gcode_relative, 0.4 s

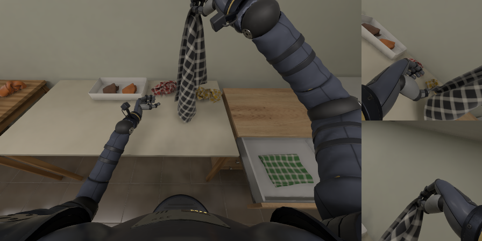R 654 -48 1385, 72 47 -51, 42 28 86, 0, tips 16 47 121, 20 59 126, 4 55 124, -13 52 122, -28 54 109. L 615 138 1017, 54 -82 -18, -83 -55 0, 42, tips 14 -18 124, 21 -76 125, 4 -76 125, -13 -76 122, -28 -78 109. Base. Head 0 52. Camera 125 0 1470, 62 0 -79, 0 -100 0

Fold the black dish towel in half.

T2 G91 G1 X27.2 Y-27.0 Z-28.3 A-1.1 B-1.0 C-4.7 S43.3
T2 M100 (thumb) 0.8 1.4 0.0
T2 M100 (ring) 0.0 -1.7 0.0
T2 M100 (little) -0.1 -1.6 0.0
